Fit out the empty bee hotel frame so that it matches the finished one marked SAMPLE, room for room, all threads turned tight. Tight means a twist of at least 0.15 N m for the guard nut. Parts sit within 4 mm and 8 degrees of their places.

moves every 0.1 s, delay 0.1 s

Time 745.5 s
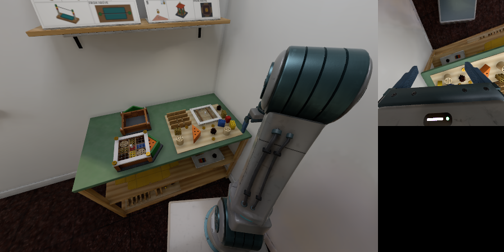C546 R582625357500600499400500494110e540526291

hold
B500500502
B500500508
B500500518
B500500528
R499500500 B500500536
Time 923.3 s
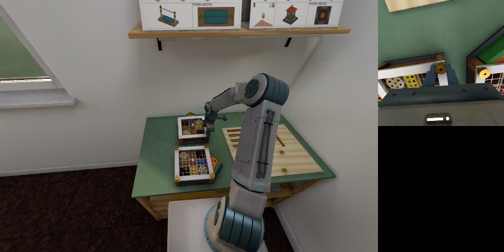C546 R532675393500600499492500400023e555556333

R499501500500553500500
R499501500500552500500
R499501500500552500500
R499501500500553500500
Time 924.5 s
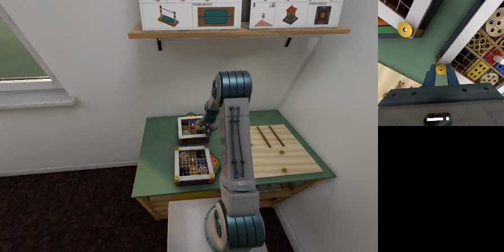C546 R532675394501600500436501577023e529552333

R499502500500553501500
R499502500500553500500
R499502500500552500500
R499502500500552500500
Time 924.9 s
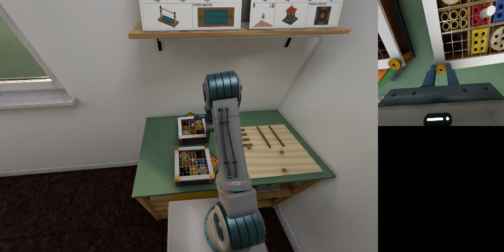C546 R532675394501600500509500600023e522552333

R499502500500552500500
R499502500500553500500
R499502499500553500500
R499502499500552500500
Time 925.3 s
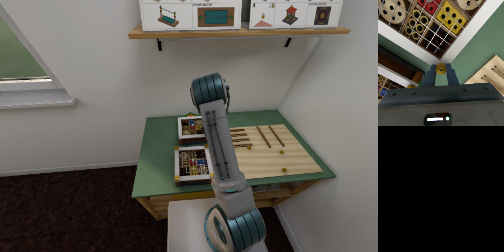C546 R532675394501600500583500557023e511555333

R499502499500541500500
R499502499500520500500
hold
hold
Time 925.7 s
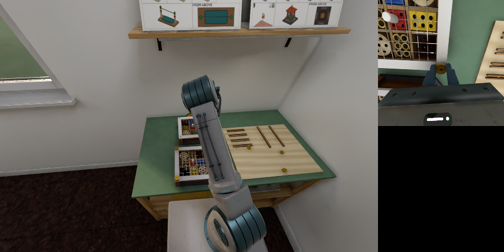C546 R532675394501600500597499522023e507557333

R499502499500499500512
hold
hold
hold
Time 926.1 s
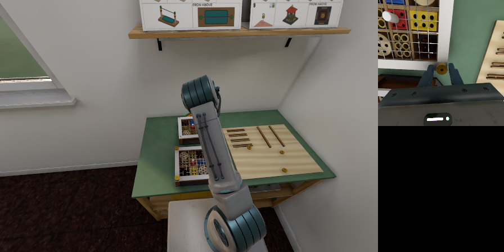C546 R532675393501600500597499523035e507557333

R501500500500496500500
R500500500500478500500
R500500500500459500500
R501500500500449500500
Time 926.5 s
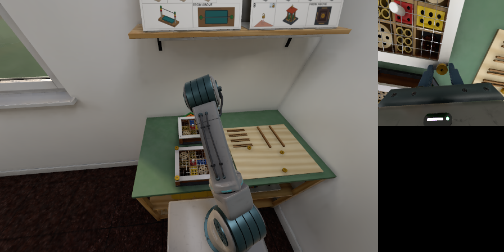C546 R532675393501600500590499543035e509556333

R500499500500447500500
R500499501500448500500
R500500500500448500500
R500500500500447500500
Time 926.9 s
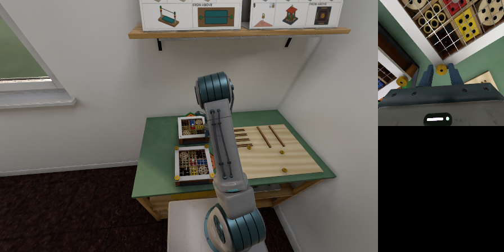C546 R532675393501600500524500597035e519553333

R500500500500447500500
R500499500500448500500
R501499500500448500500
R501500500500447500500
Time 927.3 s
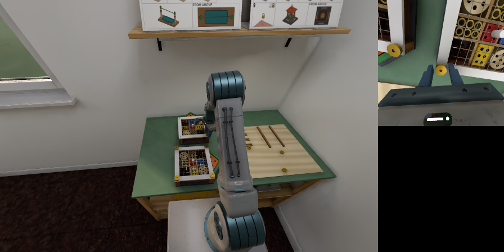C546 R532675393501600500457500590035e525552333

R500500500500447500500
R500500500500448500500
R500499500500448500500e522501500
R500500500500448500500
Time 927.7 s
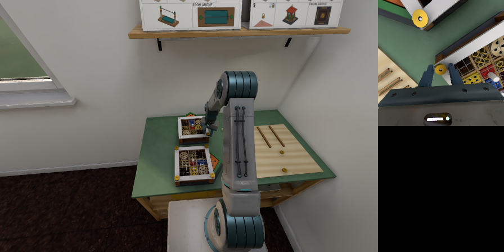C546 R532675393500600500406500533035e533552333

R500500500500448500500
R500500500500447499500
R500500500500447499500
R501500500500448500500
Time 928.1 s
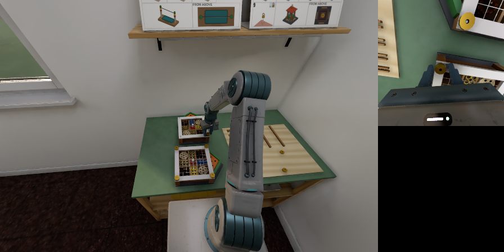C546 R532675394501600500410501457035e542552333

R501500500500448500500
R500500500500448500500
R500500500500448500500
R500499500500447500500
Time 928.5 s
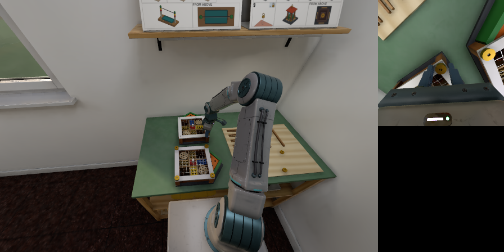C546 R532675394500600500476500403035e552555333

R500500500500447500500
R500500500500448500500
R500500500500448500500e522510501
R501500499500447499500
